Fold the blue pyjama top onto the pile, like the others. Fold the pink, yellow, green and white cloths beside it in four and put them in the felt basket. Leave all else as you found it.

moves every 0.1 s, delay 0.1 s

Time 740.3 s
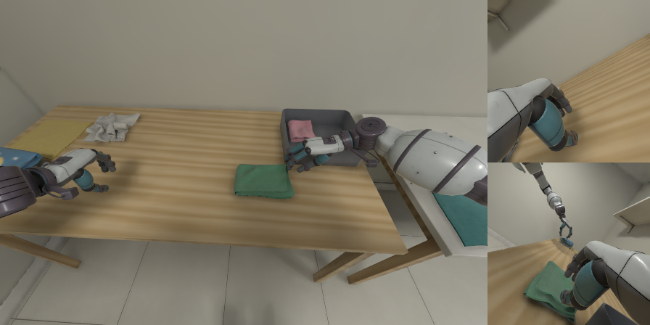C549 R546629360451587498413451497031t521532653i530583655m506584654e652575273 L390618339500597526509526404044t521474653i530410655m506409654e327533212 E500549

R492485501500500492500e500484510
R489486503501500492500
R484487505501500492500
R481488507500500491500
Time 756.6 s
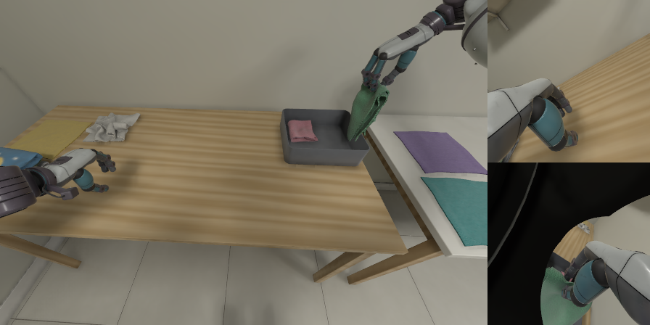C549 R609574405500600500400500503008t522540653i531567655m506568655e640538300 L390618339500597526509526404044t521474653i530410655m506409654e327533212 E500549

R488510501
R492512501
R497515500
R500518499
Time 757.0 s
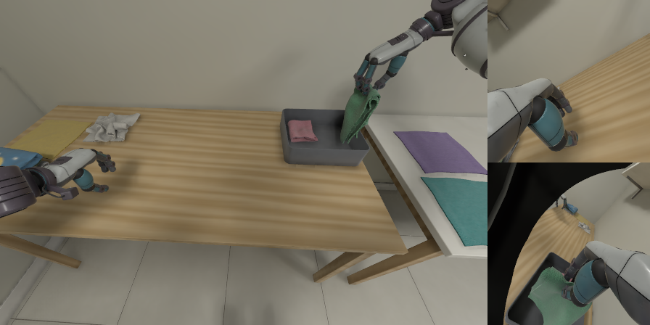C549 R605579405500600500400500503008t522540653i531567655m506568655e640540300 L390618339500597526509526404044t521474653i530410655m506409654e327533212 E500549

R501518499
R502517499e502504498
R504516499
R509513499
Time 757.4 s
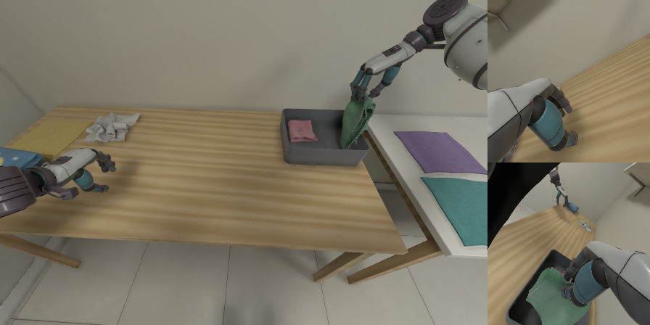C549 R605586404500600500400500503008t522540653i531567655m506568655e640543299 L390618339500597526509526404044t521474653i530410655m506409654e327533212 E500549

R514512499
R515511499
R511511499
R501512500
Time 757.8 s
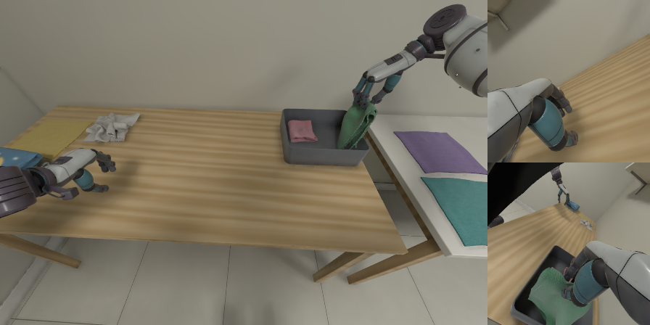C549 R610592404500600500400500503008t522540653i531567655m506568655e641545298 L390618339500597526509526404044t521474653i530410655m506409654e327533212 E500549

R493512500500500501500
R488513500
R487513500500500501500
R486512500500500502500
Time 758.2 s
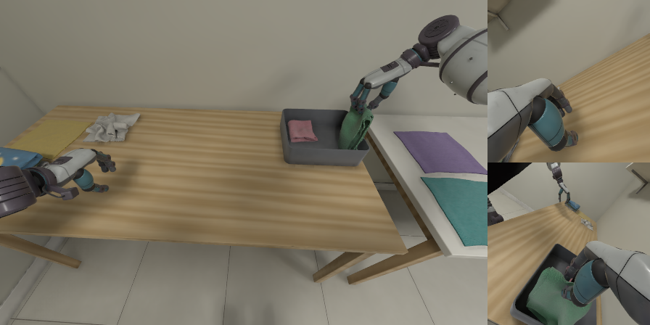C549 R609597404499600500400499503008t522540653i531567655m506568655e641548298 L390618339500597526509526404044t521474653i530410655m506409654e327533212 E500549

R487511500e500503499
R486511500
R486510500501499501500
R486510500
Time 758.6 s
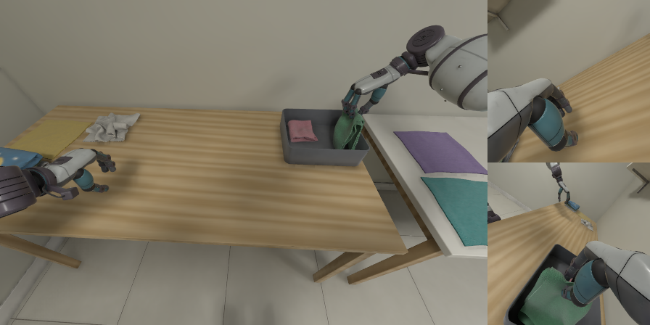C549 R603602404497600500400497503008t522540653i531567655m506568655e641550298 L390618339500597526509526404044t521474653i530410655m506409654e327533212 E500549

R486510500500500502500
R485510500
R486510500500500502500
R487511500
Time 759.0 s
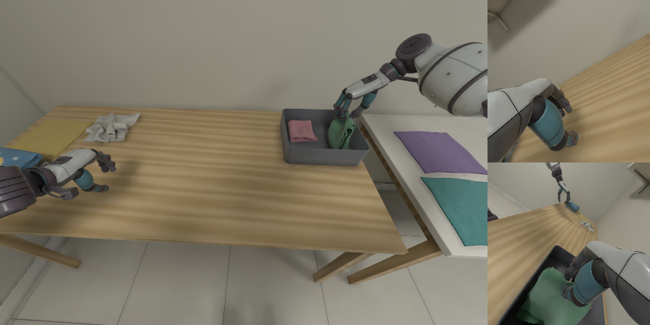C549 R596607404496600500400496503008t522540653i531568655m506568655e640553298 L390618339500597526509526404044t521474653i530410655m506409654e327533212 E500549

R487511500500500502500
R487511500
R487511500501500502500
R487512499501500502500e500504500
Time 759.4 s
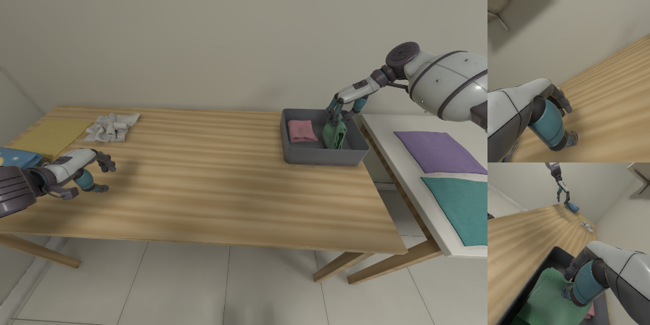C549 R591611404494600500400494503008t522540653i531568655m506568655e639556299 L390618339500597526509526404044t521474653i530410655m506409654e327533212 E500549

R487512500500500502500
R487511500500500502500i498479491
R487511500500500502500
R489509500
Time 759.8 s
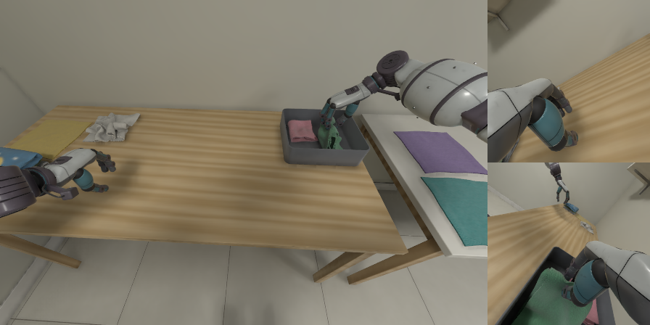C549 R585616404491600500400491503008t521540653i530568655m506569655e638558299 L390618339500597526509526404044t521474653i530410655m506409654e327533212 E500549

R492507500500500501500
hold
hold
hold
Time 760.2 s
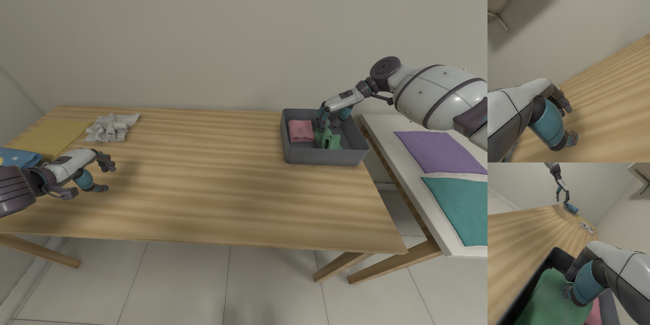C549 R581619404490599500401490503008t520540653i527568655m506568655e637560300 L390618339500597526509526404044t521474653i530410655m506409654e327533211 E500549

hold
R500500500
hold
R497502500500500501500
R494505500
R490509499500500502500
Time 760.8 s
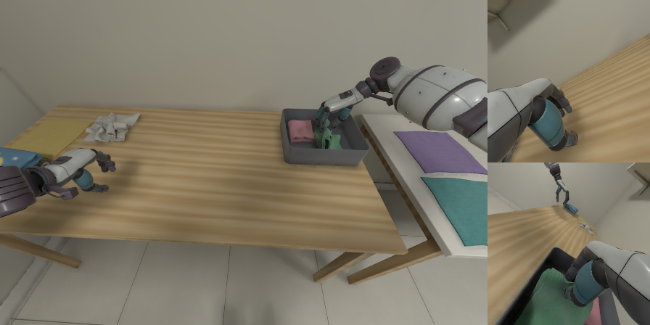C549 R581620404489599500401489503008t520540653i527568655m506568655e637560300 L390618339500597526509526404044t521474653i530410655m506409654e327533212 E500549

R488511499500500502500
R487513499500500502500
R487513500500500503500
R487512500e497505502
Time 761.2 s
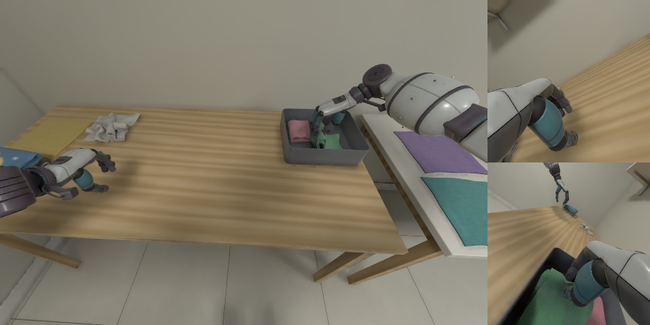C549 R575624403486599500401486503008t520540653i527568655m506569655e636563300 L390618339500597526509526404044t521474653i530410655m506409654e327533212 E500549

R486513500500500502500e496506502
R486512500501500503500e496508502
R487513499501500503500e497508500
R488512499500500503500
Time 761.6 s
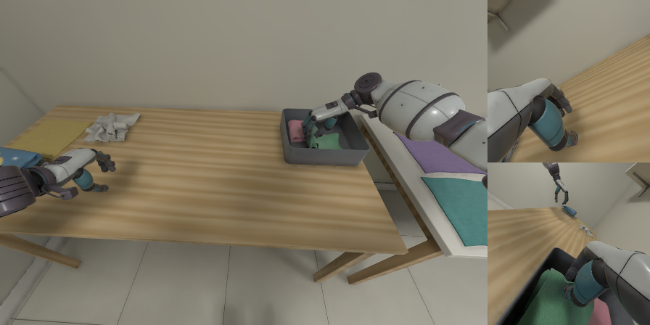C549 R569630403483599501402483502007t520541653i527568655m506569655e634566301 L390617339500597526509526404044t521474653i530410655m506409654e327533211 E500549

R487512500500500503500
R487513500500500503500
R487513499500500503500
R488513499500501503500
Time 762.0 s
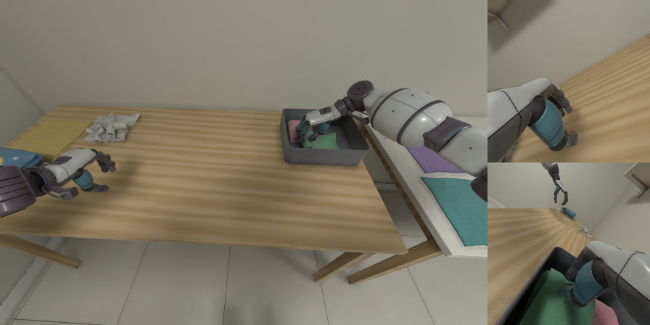C549 R564635403479598500402479502007t520541653i527568655m506569655e632570302 L390618339500597526509526404044t521474653i530410655m506409654e327533212 E500549

R490514499501501503500
R492512500501500502500
R494508500
R496504500500500501500
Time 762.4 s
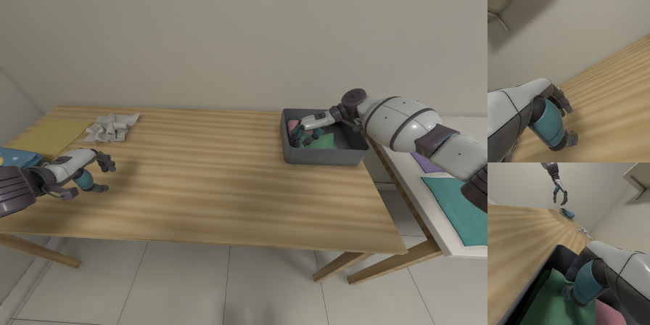C549 R560640403476597501403476503007t520541653i527568655m506569655e630574302 L390617339500597526509526404044t521474653i530410655m506409654e327533212 E500549

hold
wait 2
R500500500500500500500t504526491i502482492m500491495
Rt502512497i502495497m500501498
R499499500500500499500t501496500i502511499m500512499
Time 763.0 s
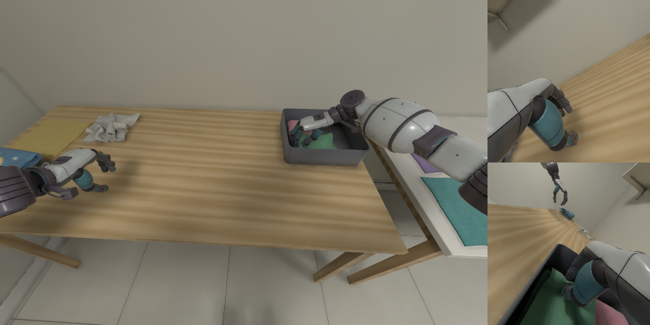C549 R559641403476597501403476503007t520541653i527569655m506569655e630575302 L390617339500597526509526404044t521474653i530410655m506409654e327533212 E500549

Rt501490501i501516500m500512499
R500498500500500499500t500488500i501515499m500514499
Rt500490500i501511499m500508500
R500499500t500497500i500503500m500506500
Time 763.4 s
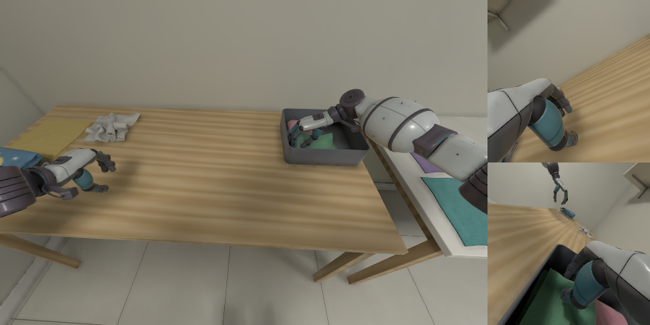C549 R559641403477597501403477503029t521533653i530583655m506582654e630574302 L390618339500597526509526404044t521474653i530410655m506409654e327533212 E500549

R499499500500500499500i500499500
Rt500502500
R499499500500500499500
R500499500
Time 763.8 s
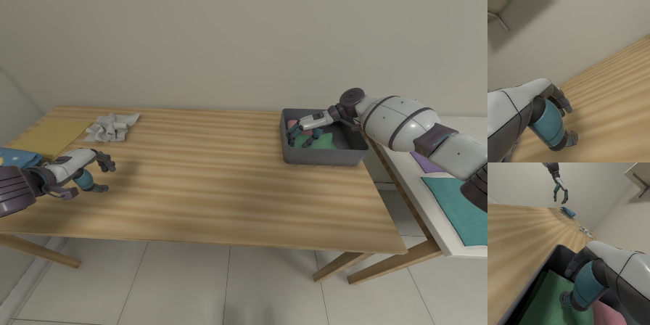C549 R559640403478598501403478503036t521530653i530586654m506587654e630574302 L390617339500597526509526404044t521474653i530410655m506409654e327533212 E500549

R500499500500500499500
Rm500500501
hold
Rm500499500
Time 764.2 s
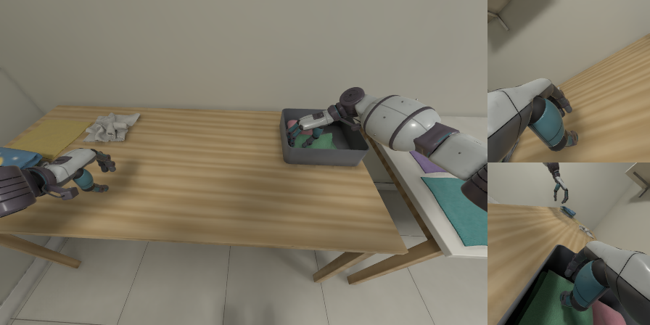C549 R559640403479598501402479503035t521531653i530585654m506587655e630573302 L390618339500597526509526404044t521474653i530410655m506409654e327533212 E500549

hold
R500499500m500498499
R500494500500500499500m500499500
R499488500e503490502
R499480500500500498500
R500474500499500497500
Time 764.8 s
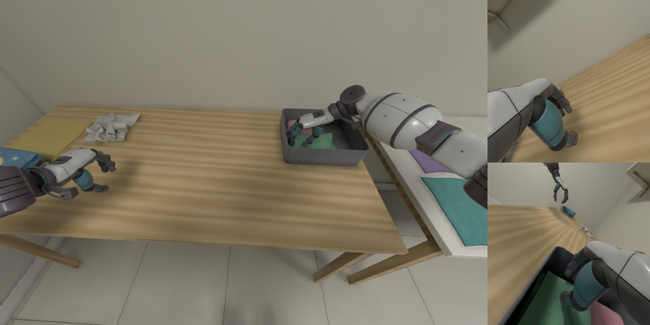C549 R559637403480598501402480503034t521531653i530585654m506586654e631571302 L390617339500597526509526404044t521474653i530410655m506409654e327533211 E500549

R501471499499500497500
R502472499
R504473499500500498500
R505472499e506483499
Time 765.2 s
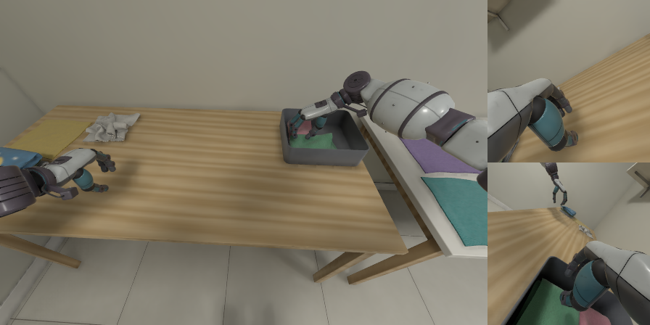C549 R560626403484599501401484503034t521531653i530585654m506586654e633566302 L390617339500597526509526404044t521474653i530410655m506409654e327533212 E500549

R505472498500500498500
R504472498500499498500
R502473497499499497500
R502473498499500496500
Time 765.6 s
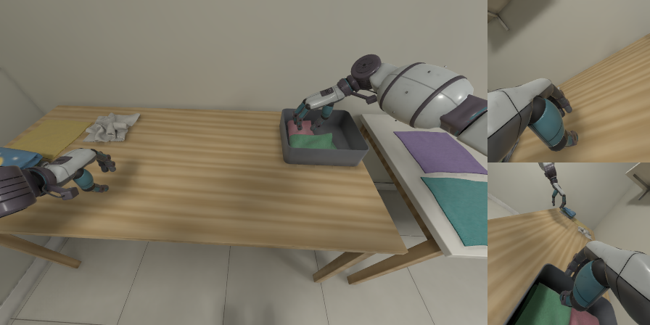C549 R561614402487599501401487502034t521531653i530585654m506586654e635559302 L390618339500597526509526404044t521474653i530410655m506409654e327533212 E500549

R502478498
R501484498500500498500
R501492499e502492500
hold
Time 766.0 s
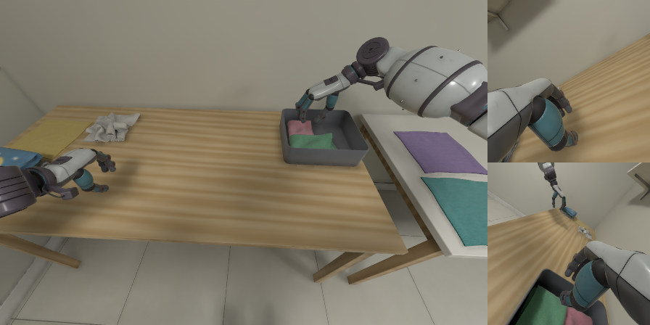C549 R563605401491600501400491503034t521531653i530585654m506586654e636555302 L390618339500597526509526404044t521474653i530410655m506409654e327533212 E500549

hold
hold
R493498500t500499500i500501500m500501500 L501496509499498500500
R485496500500501499500 L503490519498494499500
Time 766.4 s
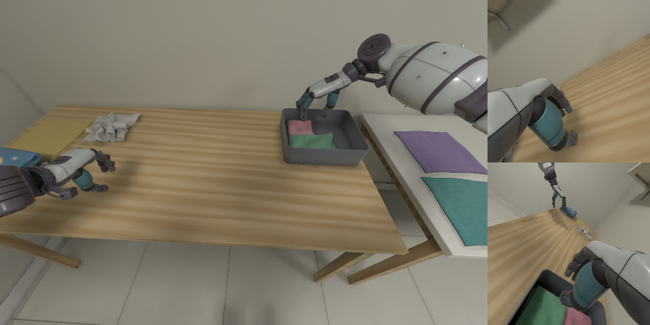C549 R563604401491600501400491503034t521531653i530585654m506586654e636553302 L390617339500597526509526404044t521474653i530410655m506409654e327533211 E500549

R477495501500502497500 L504485531497491499500
R471495501500502497500 L505482538496488498500
R467494501500502497500 L506481541495487498500
R467495501499502497500e488493511 L507482541495487498500
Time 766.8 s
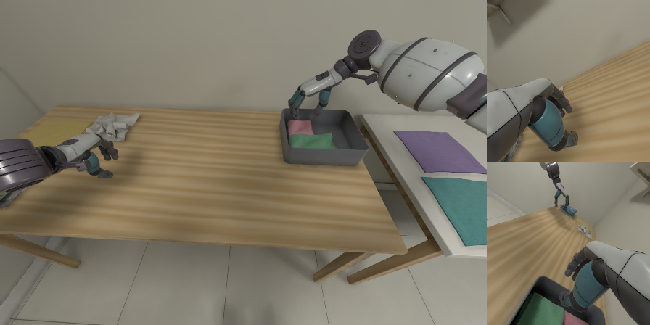C549 R554602401494600501400494505036t521530653i530586654m506586655e634552305 L392611350499598522521522405044t521474653i530410655m506409654e327540224 E500549

R468496501500502497500e487490513 L508484539496487499500
R468497501500502497500 L508485537496487499500e511515550
R464499501500503498500 L508488535496487499500e514512550
R460499502500503500500 L507489534496487499500
